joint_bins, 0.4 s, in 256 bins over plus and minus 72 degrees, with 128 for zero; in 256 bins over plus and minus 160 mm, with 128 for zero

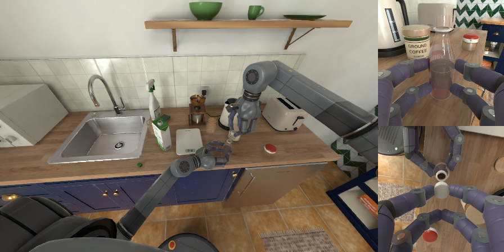R joints 82 35 -72 87 -97 104 -162, 613 -75 187, 0 0 -100, 85 52 -1, 16, tips 22 -16 175, 22 19 175, -22 6 174, -22 -6 174. L joints -15 14 -15 112 -115 29 -148, 586 -35 49, 71 -67 -21, -68 -73 -1, 36, tips 22 28 175, 22 -27 175, -22 -23 176, -22 24 175. Torso joints 637. Camera 130 25 610, 71 22 -67, 29 -96 0

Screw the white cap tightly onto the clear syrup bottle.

131 127 125 128 130 127 129 3 128 128 128 128 128 128 128 128 128 128 128 128 128 128 128 128 128 128 128 36 128 128 128 128 128 128 128 128 128 128 128 128 128
